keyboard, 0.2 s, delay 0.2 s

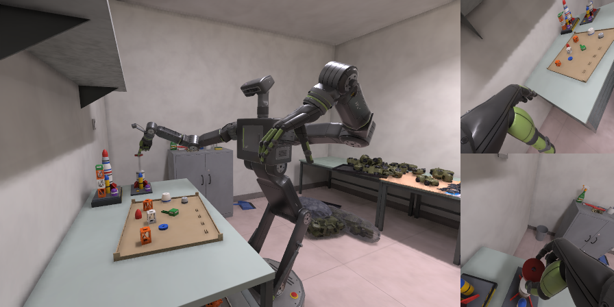R -619 212 1408, -37 92 -13, -33 0 94, 31, tips 16 15 124, 15 78 125, 6 45 63, -10 43 56, -22 41 51. L 144 95 528, -1 100 0, 100 1 -6, 96, tips 15 12 123, 21 -106 124, 4 -106 125, -13 -107 122, -28 -104 102. Base. Camera 459, 0 15 99, 100 0 0

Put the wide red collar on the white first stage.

R> f7 s1 x15
